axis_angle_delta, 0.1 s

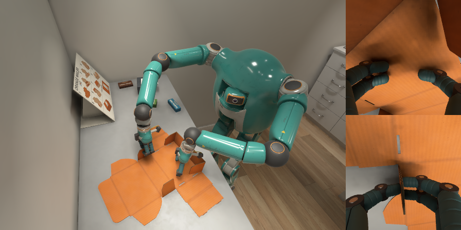R 619 -102 40, 10 9 -99, 9 99 10, 0, tips 0 -11 129, 12 5 130, -12 5 130. L 532 43 3, 15 -16 -98, 71 71 -1, 44, tips 0 31 129, 12 -29 129, -12 -30 130. Base. Camera 906 429 831, -48 -56 -68, -77 64 2

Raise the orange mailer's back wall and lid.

right position: 0.2 0.1 -0.1; rotation: 0.65 0.76 -0.06 0.2; thumb: 0.0 1.0 -0.7; index: 0.0 -0.9 -0.5; middle: 0.0 -0.9 -0.5
left position: 0.1 0.2 -1.8; rotation: 0.68 -0.64 0.35 1.1; gripper: 5.2; thumb: 0.0 0.1 0.1; index: 0.0 -1.4 0.9; middle: 0.0 0.0 0.0
base: 0.0 0.0 0.0
